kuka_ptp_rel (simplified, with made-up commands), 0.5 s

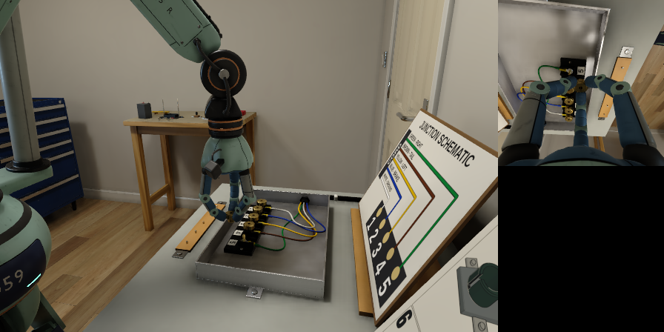R joints -20 27 107 -4 38 -133, 439 160 76, 1 0 -100, -91 42 0, 16, tips 0 -16 146, 14 8 146, -15 8 146. Torso joints 290. Base. Camera 622 -348 343, -26 91 -31, 96 26 -3

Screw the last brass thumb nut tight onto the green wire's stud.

PTP_REL {A1 0.57, A2 2.62, A3 -4.61, A4 0.27, A5 2.02, A6 -29.70}
GRIP(1.8)
SET_index({index_x -0.4, index_y 0.1, index_z 1.1})
